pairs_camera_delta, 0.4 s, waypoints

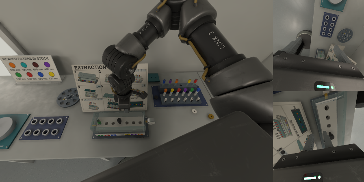R -51 86 541, 1 62 79, 3 79 -62, 30. L -525 59 266, 1 62 79, 3 -79 62, 110. Base. Head -21 52. Camera 627, 0 -62 -79

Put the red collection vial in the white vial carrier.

R: position x=+149 y=-41 z=+32 | L: position x=+0 y=+0 z=+0 rotation rx=+0.0 ry=-0.1 rz=+0.1 | base forward=+0 left=+0 turn_left=+0.0 | head pan=+0.1 tilt=+0.0
